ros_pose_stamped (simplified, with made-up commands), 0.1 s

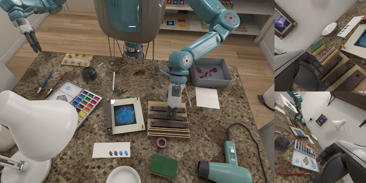R 477 -319 173, 22 26 -94, 61 72 34, 34, tips 15 23 124, 21 71 126, 5 71 125. L 567 352 61, 5 1 -100, -98 -21 -5, 25, tips 15 -26 124, 21 -67 126, 5 -67 125. Base. Camera 946 327 672, -58 -18 -80, -30 95 0
right_pose: {position: {x: 0.4769, y: -0.3192, z: 0.1729}, orientation: {x: 0.339, y: 0.925, z: 0.163, w: 0.062}}
right_gripper: {position: 0.0338}
right_thumb: {thumb_x: 0.0154, thumb_y: 0.0225, thumb_z: 0.1244}
right_index: {index_x: 0.0214, index_y: 0.0714, index_z: 0.1256}
right_middle: {middle_x: 0.0047, middle_y: 0.0712, middle_z: 0.1254}
left_pose: {position: {x: 0.5669, y: 0.3525, z: 0.0611}, orientation: {x: -0.777, y: 0.629, z: -0.017, w: 0.019}}
left_gripper: {position: 0.0254}
left_thumb: {thumb_x: 0.0150, thumb_y: -0.0264, thumb_z: 0.1243}
left_index: {index_x: 0.0211, index_y: -0.0671, index_z: 0.1257}
left_middle: {middle_x: 0.0046, middle_y: -0.0666, middle_z: 0.1255}
base: {forward: 0.0000, left: 0.0000, turn_left: 0.000}

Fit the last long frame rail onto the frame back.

right_gripper: {position: 0.0343}
right_thumb: {thumb_x: 0.0148, thumb_y: 0.0220, thumb_z: 0.1251}
right_index: {index_x: 0.0213, index_y: 0.0712, index_z: 0.1258}
right_middle: {middle_x: 0.0047, middle_y: 0.0711, middle_z: 0.1253}
left_pose: {position: {x: 0.5684, y: 0.3512, z: 0.0491}, orientation: {x: -0.777, y: 0.629, z: -0.017, w: 0.019}}
left_gripper: {position: 0.0253}
left_thumb: {thumb_x: 0.0151, thumb_y: -0.0269, thumb_z: 0.1246}
left_index: {index_x: 0.0211, index_y: -0.0672, index_z: 0.1257}
base: {forward: -0.0001, left: 0.0002, turn_left: 0.000}
